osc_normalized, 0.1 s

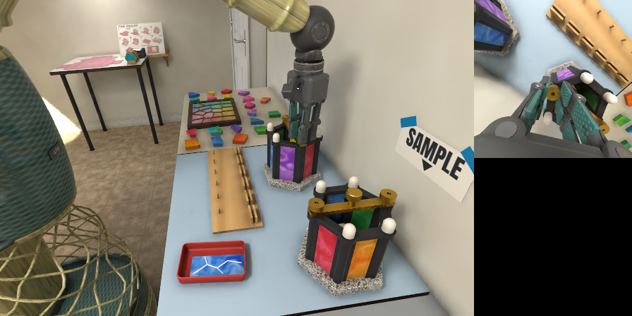R 862 -119 174, 0 1 -100, -39 92 1, 22. Camera 650 -689 480, 7 84 -53, 99 -11 -5

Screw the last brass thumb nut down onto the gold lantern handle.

[0.003, 0.004, 0.005, 0.004, -0.006, -0.036, 0.39]
